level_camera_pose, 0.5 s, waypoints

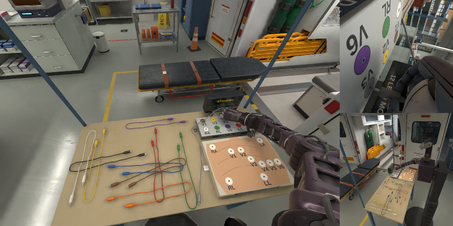R 307 589 504, 1 52 85, -100 -6 5, 2, tips 14 27 90, 16 46 91, 6 38 53, -8 36 47, -18 35 43. Base. Head -7 49. Camera 1509, 0 76 65, 100 0 0
R577647376501552585400494505002t500500500i500500500m500500500r500500500l500500500 B500500500 E500500

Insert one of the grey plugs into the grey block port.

R577649375500552585400493504000t504517490i504484489m500500501r500499501l501499501
